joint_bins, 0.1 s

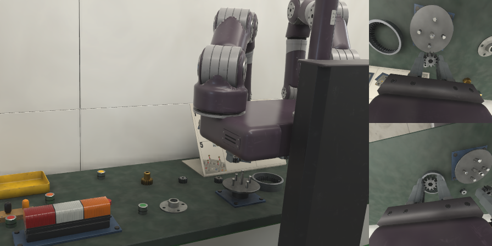R joints 16 33 40 115 -1 -7 -15, 302 -257 157, 0 0 -100, -1 100 0, 33. L joints -42 53 26 78 0 23 42, 378 -95 135, -1 1 -100, 0 100 1, 33. Torso joints 942. Base. Camera -811 741 638, 86 -45 -26, -45 -89 6

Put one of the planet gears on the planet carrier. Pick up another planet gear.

128 131 124 131 128 127 128 0 128 129 128 127 127 129 129 62 128 128 128 128
